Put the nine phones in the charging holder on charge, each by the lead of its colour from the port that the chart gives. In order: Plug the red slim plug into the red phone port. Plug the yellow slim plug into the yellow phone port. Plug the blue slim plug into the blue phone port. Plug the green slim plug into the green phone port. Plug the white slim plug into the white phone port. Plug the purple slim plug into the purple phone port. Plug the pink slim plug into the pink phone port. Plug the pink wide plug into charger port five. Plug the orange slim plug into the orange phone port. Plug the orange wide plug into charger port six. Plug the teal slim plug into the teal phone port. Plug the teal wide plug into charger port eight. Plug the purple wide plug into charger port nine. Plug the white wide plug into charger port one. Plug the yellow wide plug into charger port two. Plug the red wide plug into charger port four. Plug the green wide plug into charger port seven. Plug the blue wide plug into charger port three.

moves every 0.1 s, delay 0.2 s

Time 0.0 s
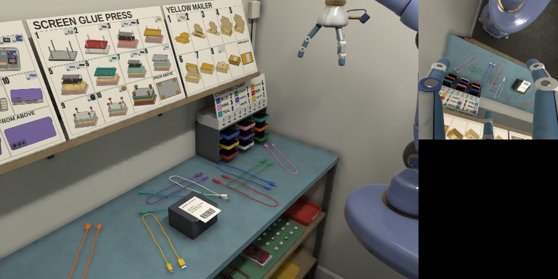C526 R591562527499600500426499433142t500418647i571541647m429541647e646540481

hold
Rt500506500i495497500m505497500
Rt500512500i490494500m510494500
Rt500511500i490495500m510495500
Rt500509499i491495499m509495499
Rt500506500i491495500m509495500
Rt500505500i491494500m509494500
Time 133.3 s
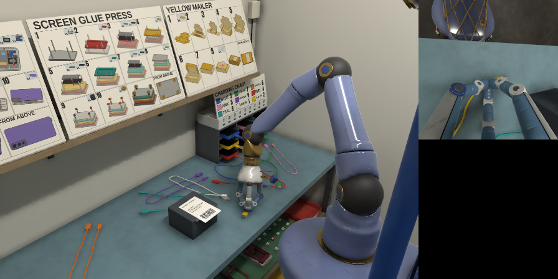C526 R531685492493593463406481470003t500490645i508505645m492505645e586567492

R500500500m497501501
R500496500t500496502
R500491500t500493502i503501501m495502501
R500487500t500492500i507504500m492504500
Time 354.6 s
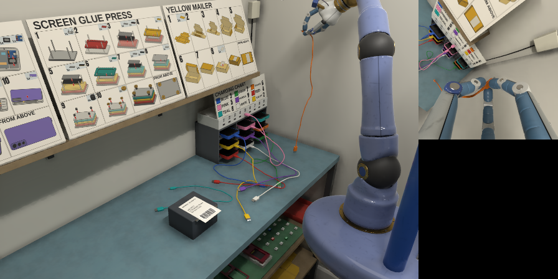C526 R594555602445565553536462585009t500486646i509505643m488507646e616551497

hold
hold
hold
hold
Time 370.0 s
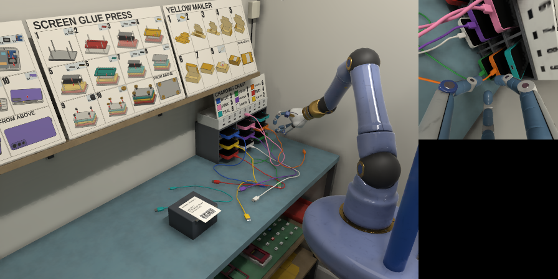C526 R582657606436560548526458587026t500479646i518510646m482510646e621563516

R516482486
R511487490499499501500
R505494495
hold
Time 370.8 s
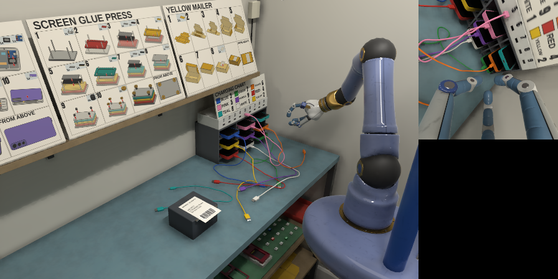C526 R590648599434559547526460588026t500479646i518510646m482510646e623557508

B500530499
R500499499 B500539499
B500545499
B500546499
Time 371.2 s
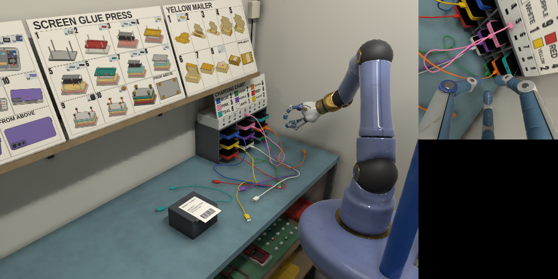C526 R582648590434559547526460588026t500479646i518510646m482510646e615557499

B500544499
B499538499
B499528499
B500515500
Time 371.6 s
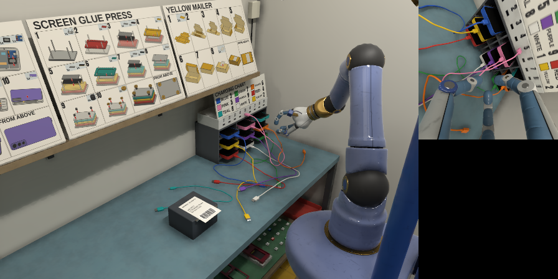C526 R570648575435559547526460588026t500479646i518510646m482510646e603557485

hold
hold
hold
hold
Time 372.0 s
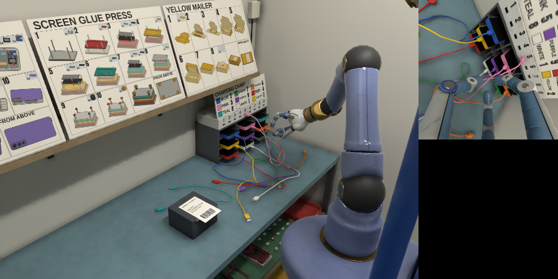C526 R568648573435559547526460588026t500479646i518510646m482510646e600557482

hold
hold
R509500506497506496500
R520500512493513492500
R530499519489520489500
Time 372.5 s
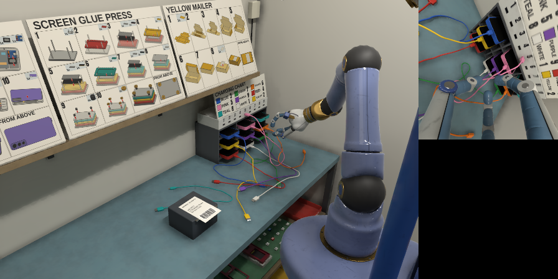C526 R568648573436560547527460588026t500479646i518510646m482510646e600557481

R539499525485525487500
R544499529483528486500
R545499531482529487500
R543503529480529490500
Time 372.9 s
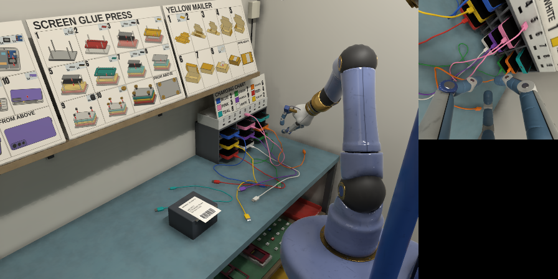C526 R584648582463578550548471582026t500479646i518510646m482510646e593557483

R538510526479529491500
R528526520479529493500
R516540513479528495500
R508545508481525498500
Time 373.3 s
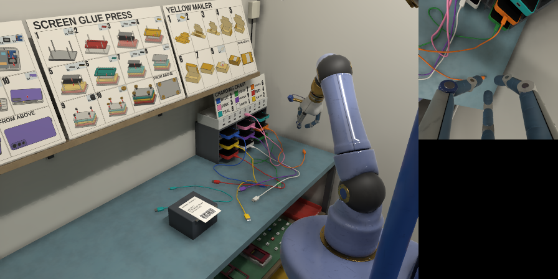C526 R602652594492594532577485562026t500479646i518510646m482510646e584573500

R503543504485520500500
R502534501489515500500
R502524501493510501500
R501513501497505501500
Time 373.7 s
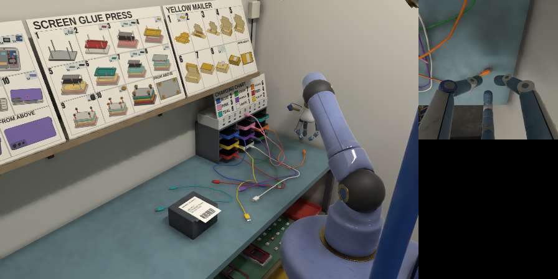C526 R606671595501600507594497535026t500479646i518510646m482510646e586596514

R500504500
hold
R499499500500500500500
hold
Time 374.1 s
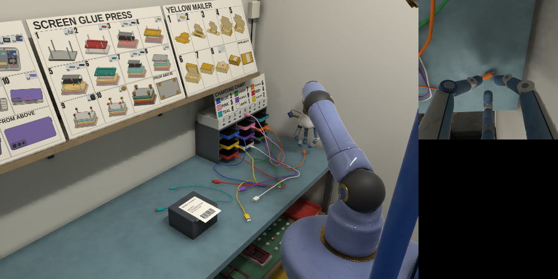C526 R606676595501600502596499528026t500479646i518510646m482510646e587599516

hold
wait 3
R500500499
hold
hold
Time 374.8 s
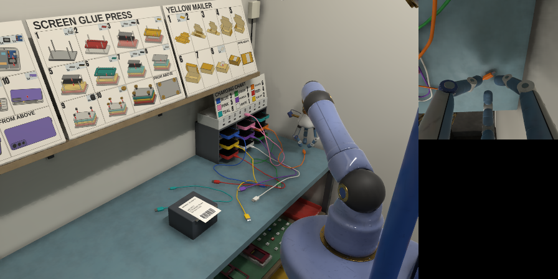C526 R606676595501600502596499528026t500479646i518510646m482510646e587599516

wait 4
R501509500500497500500
R502517499500495500500
R502515499
R500509499500499500500
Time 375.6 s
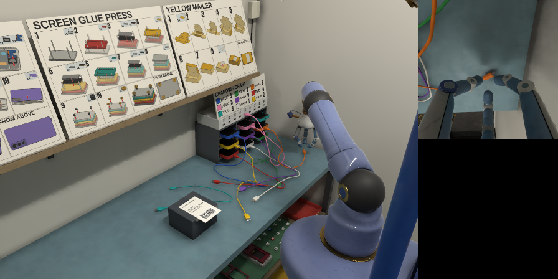C526 R606679595501600502595499531026t500479646i518510646m482510646e587600516

R498505500
R497504501
R497504501
R498504500
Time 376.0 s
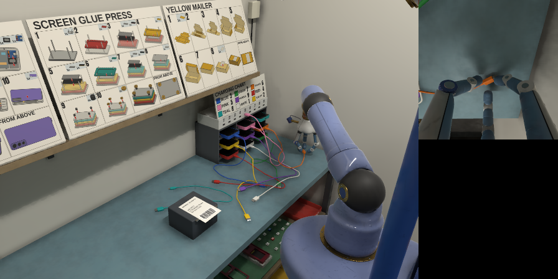C526 R606683595501600502594499533026t500479646i518510646m482510646e587602517

R498504500
R499505500
hold
R500503500
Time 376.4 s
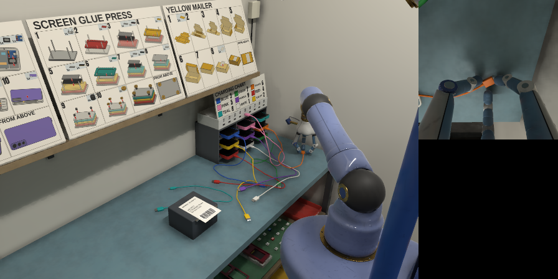C526 R605684595501600502595499533026t500479646i518510646m482510646e587603517

hold
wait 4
Rt500503499i497498499m504498498
Rm505498498
hold
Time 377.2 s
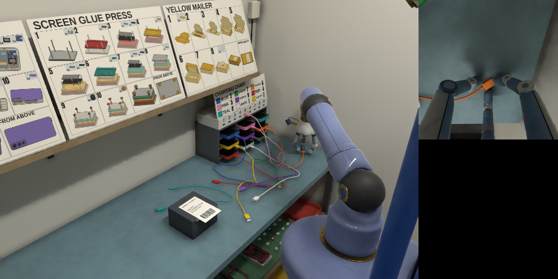C526 R605685596501600502595499533024t500480646i517510645m483510646e587603517

Ri497498500
hold
Rm501499500
R499502498503498500500t500501500
R499501497510495499500e482475488
R498500496512488499500m502499500
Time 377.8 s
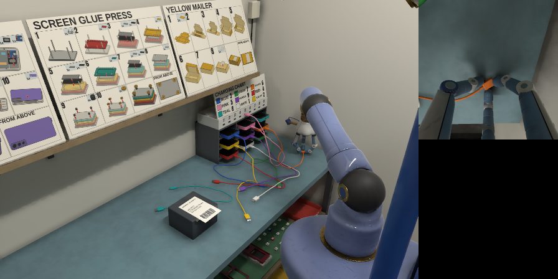C526 R605685596501600503594498533019t500482645i515508644m485509645e586601516

R498499497511480499500t500502500i499499500
R499499499508474500500t500501500
R499499499503471500500t500502500i499499500m502498499
R499499499500470500500i498499500m503497499
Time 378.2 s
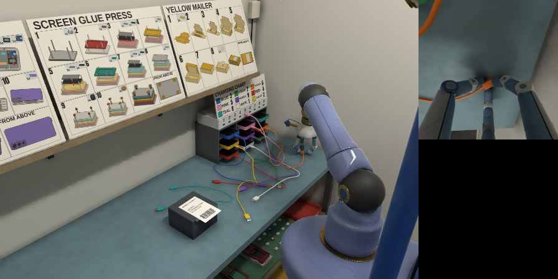C526 R604685595499598520584490553017t500482645i513508644m486509645e583590511

R499499499500470500500t500503499
R500499500500473501500
R500500500500478501500t500503499
R500500500500485500500t500503499i498499499
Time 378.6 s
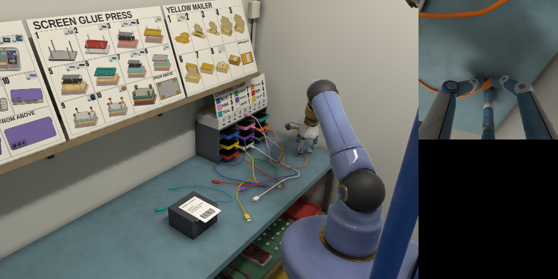C526 R603684595489598518548490587016t500483646i513507645m486508646e590589512

Rm503497498
R500500500500499500500i499499500m503497499
Rt500502500m502498499
hold
